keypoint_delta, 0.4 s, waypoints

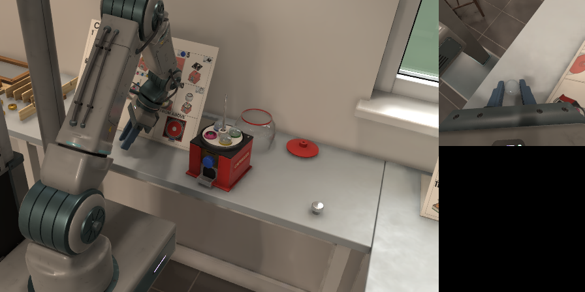R -212 687 1016, -48 87 -15, -30 0 95, 31. Base. Camera 718, 4 56 83, 100 -7 0

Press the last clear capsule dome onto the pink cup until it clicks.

R529434520534500482535500412 B500500500
